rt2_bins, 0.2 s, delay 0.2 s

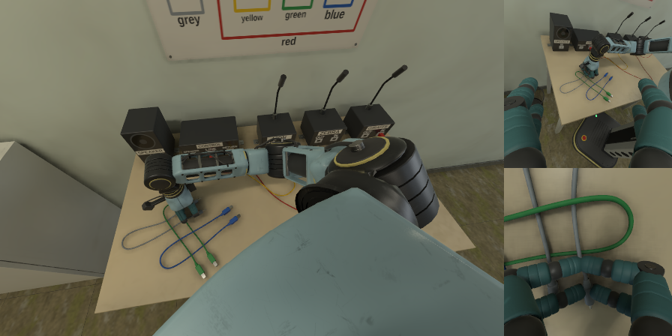R 417 -64 -5, 0 0 -100, 97 -24 0, 0, tips 18 -11 106, 19 -1 106, -19 9 108, -19 -10 108. L 326 296 361, 31 -81 -49, -81 -49 31, 112, tips 19 66 131, 19 -66 131, -19 -66 131, -19 66 131. Base. Head -45 56. Camera 102 -49 579, 39 -40 -83, -71 -71 0

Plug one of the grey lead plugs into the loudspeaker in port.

0 128 128 139 128 128 128 255 128 128 128 128 128 128 128 128 128 128 128 128 128 128 128 128 128 128 0 128 128 128 128 128 128 128 128 128 128 128 128 128 128 128 128 128
